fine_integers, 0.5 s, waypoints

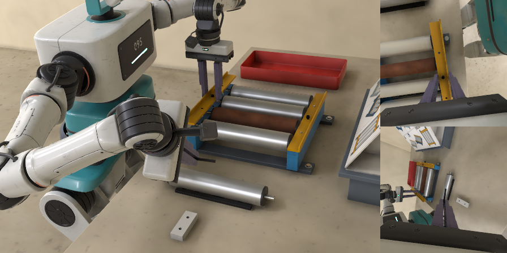R 400 -346 235, 0 71 -71, 0 -71 -71, 5. L 291 153 110, 0 1 -100, -99 12 0, 32. Base. Camera 677 -1054 755, -31 80 -51, 95 32 -8
39994,-34580,23538,-23579,-47,-16,465,29083,15268,10999,-20779,23528,72,3166,0,0,0

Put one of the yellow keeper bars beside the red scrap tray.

39981,-34539,23595,-23525,-3,26,43,29177,15325,12176,-20879,23478,42,0,-7,1,-2
